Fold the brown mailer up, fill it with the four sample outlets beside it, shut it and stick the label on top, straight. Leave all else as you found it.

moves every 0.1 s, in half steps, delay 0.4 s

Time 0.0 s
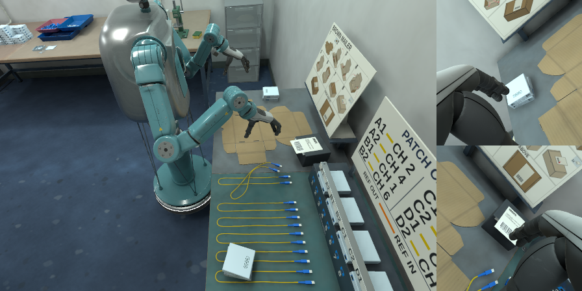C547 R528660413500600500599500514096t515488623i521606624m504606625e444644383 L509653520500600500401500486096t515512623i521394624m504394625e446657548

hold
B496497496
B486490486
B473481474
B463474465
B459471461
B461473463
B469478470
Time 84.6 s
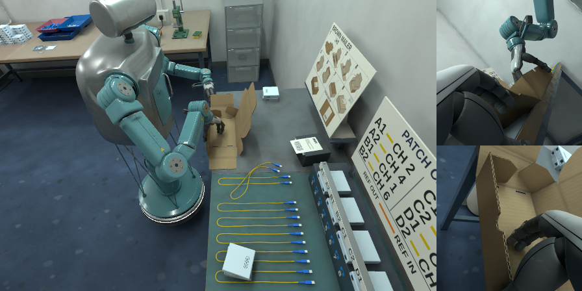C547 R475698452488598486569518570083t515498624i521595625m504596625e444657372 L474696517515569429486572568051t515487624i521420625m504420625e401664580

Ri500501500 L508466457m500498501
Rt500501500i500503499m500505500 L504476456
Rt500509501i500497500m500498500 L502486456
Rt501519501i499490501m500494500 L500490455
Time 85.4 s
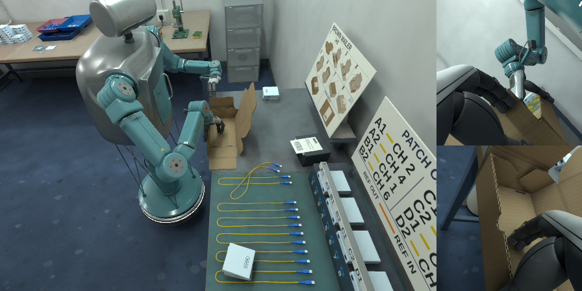C547 R476698452488598486569518571081t515500625i521596626m504596625e444657372 L477680500500570428501572570052t515487624i521420625m504419626e416666577

Rt498497499i500496500 L501514474512500500500i500499500m500501500
Rt498499499i500495500m500497500 L502506490
Rt498498500
Rt499499500
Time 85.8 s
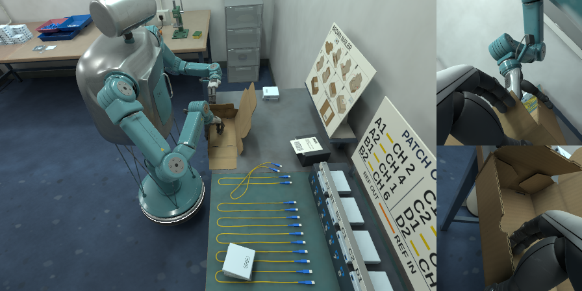C547 R476698452488598487569518571063t517512626i521591626m504589625e444657372 L477682491499574433501567574052t515487624i521420625m504419625e419667575

Rt499498500 L500504498504500501500m500498500
Ri501496500 L502512490514500501500
L501520484524500500500e525488509
Rt499499500 L501522486529500499500m499499501
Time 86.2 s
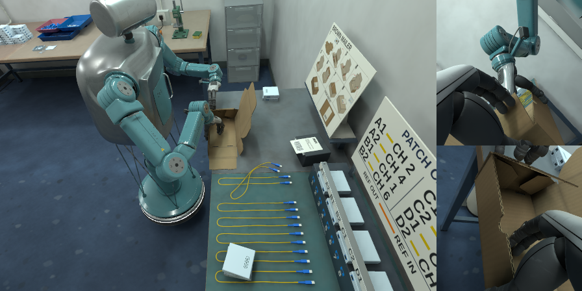C547 R476698452488598487569518571064t516510625i520591626m504586625e444657372 L477683489499576435501565576051t515487624i521420625m504421625e420667574

Ri500497500 L502518490527500499500
L501512494516500501500m499498502
hold
L500504500502500500500
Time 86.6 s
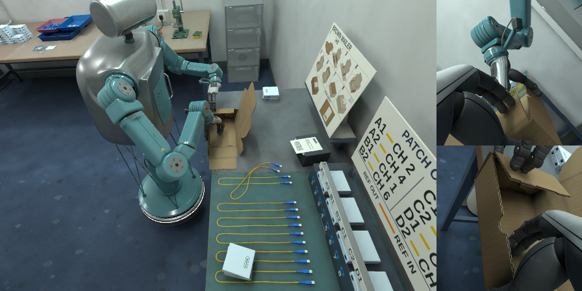C547 R476698452488598486569518570065t516508625i521591625m504586625e444657373 L477686488499583445501555583052t515487624i521419625m504420624e423666575

Rt499499500 Lm500500501
hold
Lm501501500
L500504500500500502500t500503500i500497500m501498500
Rt500495500i500501501m500505500 L499498504487500502500t500504500i500496500m501497500
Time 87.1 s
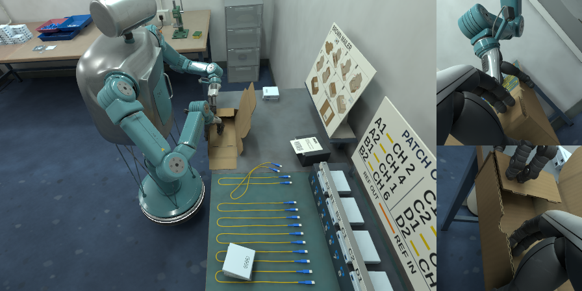C547 R476698452488598486568518570067t516507625i521591625m504586625e444657373 L477687487500588453501547588053t515487624i521419625m503418626e426665576

Rt500487500i500509501m500514501 L498488510473500501500i500497500m500497500
Rt500484498i500512500m500519500 L500480522469500501500m500498500
Rt499486497 L502478533471500501500
Rt499490497i501512497m500516499 L502484543476500500500
Rt499492498i500508498m500518499 L502490547482500499500
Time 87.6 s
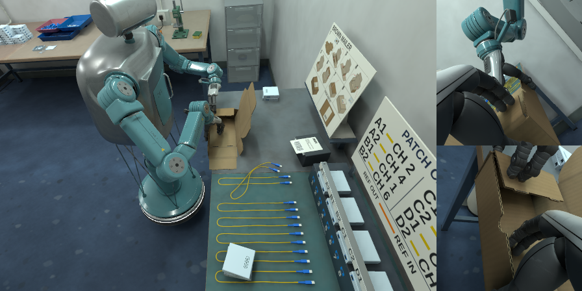C547 R476698452488598486568518571070t516504625i521591625m504588625e444657373 L477687488499585447501553585058t515489624i521416625m504416626e425665576

Ri500504499m500520498 L502496547488500500500
Ri500501500m499522498 L502502547492500501500
R499512504497512506500t499501500m499523497 L502506545
R496512509497526506500t499502500m499521497 L503508541m500501500
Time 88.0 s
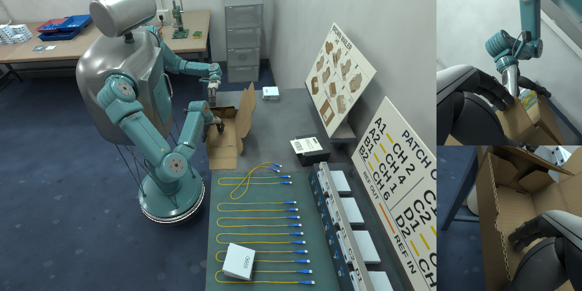C547 R475698452488598486569518570096t515485622i521605624m504595625e444657372 L477682496500572431501569572060t515490624i521416625m504415626e417666577

R496512511497532506500m499521496 L504508535
R496514511497532506500t500503501m499518497 L503510531
R496514511497534506500t501503501e501516527 L501510529
R496512509497534506500t501503501m499509499e501516529 L501510529
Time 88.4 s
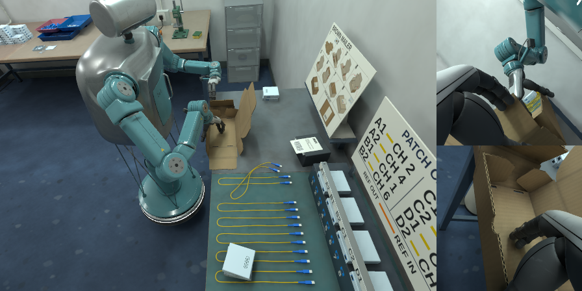C547 R475697453487598488575518564096t515484622i521606624m504605625e444659374 L477682505500569428501572569060t515490624i521416625m504415626e415664580

R496512509497534506500m499506499 L504504535
R496512509497534508500t500500501m498503500 L503498537
R497512508497534508500m498500501 L502496525
R495510505497532508500m497497501 L501496508
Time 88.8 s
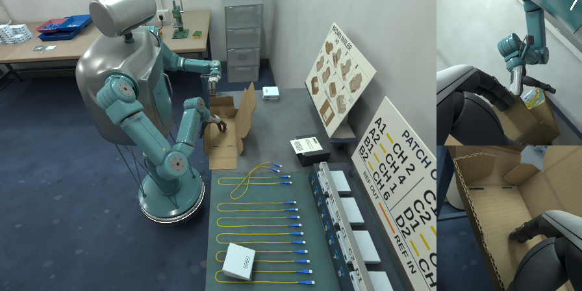C547 R474697455485598492586517547096t515487622i521606624m505615623e443662378 L477684511500569428501572569060t515490624i521416625m504415626e414663581

R491498503497524506500m496495502 L505480497506500501500e505484515
R490480498497514506500m496491503 L507460493510498502500
R492452499497502506500m498490503 L507450493512498500500
R497432493499494504500m501493501 L505448493512498500500
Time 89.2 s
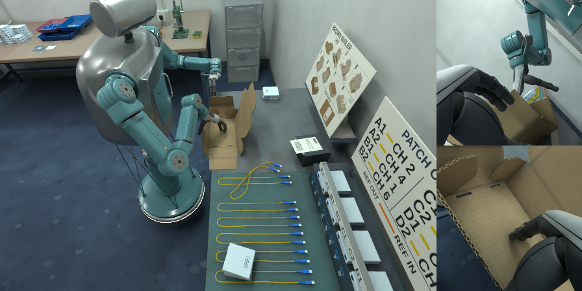C547 R473697459483598497596518524096t515488623i521606624m507619623e442666386 L477683517500569428501572569060t515491624i521416625m504415626e413661583

R505430474508490501500 L507450493512498500500
R511440449518488499500 L507450493512498500500
R518458424527490499500e460466387 L507450493512498500500
R522474413533490498500e431456366 L508452489512498500500
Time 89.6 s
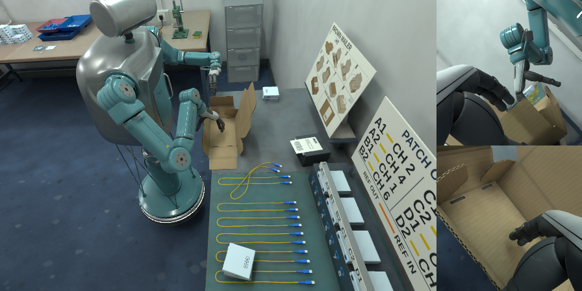C547 R471689458480598496596520520096t515488623i521606624m503608626e445666389 L479674516500575434499566575060t515491624i521416625m504415626e415656588

R525482409535492498500 L511458472516498501500
R522486413536492501500 L513466450522498500500
R521494420536492502500 L517478428528500501500
R519506430535494506500 L520490414530500501500
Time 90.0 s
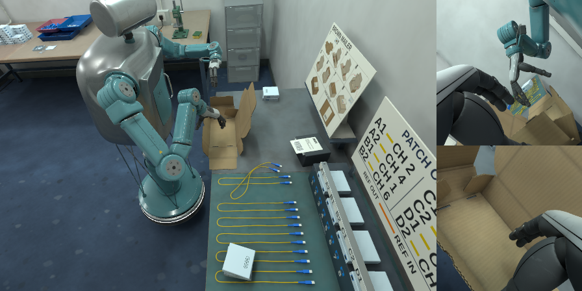C547 R474679447481598509594515529096t515488623i521606624m504606626e442661375 L480665515501581441498559581060t515491624i521416625m504415626e418652591

R519516438535494508500 L519500408531500499500
R516522444537496511500 L517508406531498497500
R516524446537496511500 L514524403533496496500
R516526446535496510500 L512542401535496496500
